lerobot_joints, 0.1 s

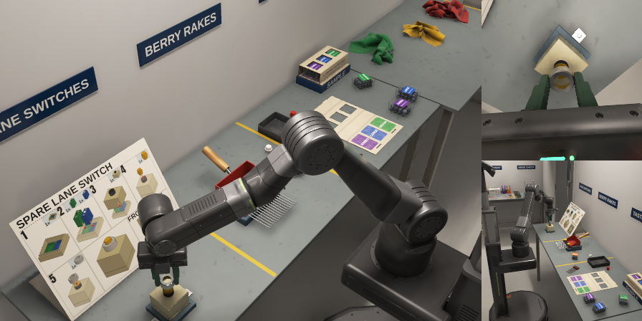R joints -59 53 57 1 70 -78, 439 512 123, -2 1 -100, -69 -72 0, 35. Torso joints 437. Base. Camera -202 979 1183, 49 -57 -66, -76 -65 0
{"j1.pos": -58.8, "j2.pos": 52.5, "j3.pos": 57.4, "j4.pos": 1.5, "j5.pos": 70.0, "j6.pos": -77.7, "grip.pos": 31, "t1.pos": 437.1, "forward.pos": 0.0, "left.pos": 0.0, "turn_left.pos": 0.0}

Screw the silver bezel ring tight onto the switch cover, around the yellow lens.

{"j1.pos": -58.8, "j2.pos": 53.2, "j3.pos": 57.7, "j4.pos": 1.5, "j5.pos": 69.0, "j6.pos": -77.7, "grip.pos": 0, "t1.pos": 437.1, "forward.pos": -0.1, "left.pos": 0.0, "turn_left.pos": 0.0}
